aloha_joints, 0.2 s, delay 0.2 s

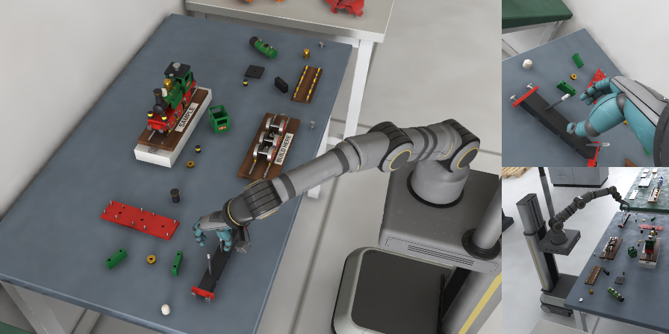R joints -49 56 -2 37 -29 64 58, 534 413 111, 0 0 -100, 100 -5 0, 44, tips 13 11 105, 20 67 106, 5 69 105. Torso joints 465. Base. Camera 254 996 1061, 21 -64 -74, -95 -30 -1
[-0.848, 0.981, -0.043, 0.649, -0.498, 1.124, 1.011, 0.55, 0.013, 0.011, 0.105, 0.020, 0.067, 0.106, 0.005, 0.069, 0.105, 0.465, 0.000, 0.000, 0.000]

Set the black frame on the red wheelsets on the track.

[-0.858, 0.988, -0.063, 0.771, -0.514, 1.010, 1.080, 0.47, 0.013, 0.016, 0.104, 0.020, 0.063, 0.105, 0.005, 0.064, 0.105, 0.465, 0.000, 0.000, 0.000]
